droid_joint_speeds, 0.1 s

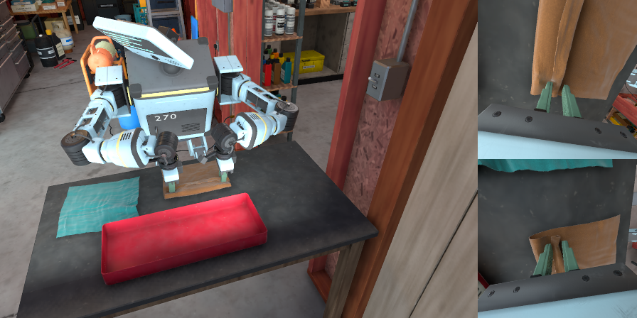R joints 113 23 -80 96 93 -102 -19, 472 -76 26, -21 -2 -98, -98 -4 21, 20. L joints 113 31 -80 102 94 -100 -17, 465 120 26, -21 -1 -98, -98 -2 21, 20. Torso joints 315. Base. Camera 1428 -81 782, -79 22 -57, 27 96 0

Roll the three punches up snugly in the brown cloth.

[0.05, 0.00, 0.03, 0.03, 0.05, -0.04, 0.04, 0.82, 0.06, -0.01, 0.05, 0.02, 0.07, -0.06, 0.05, 0.82, 0.000, 0.000, 0.000, 0.00]
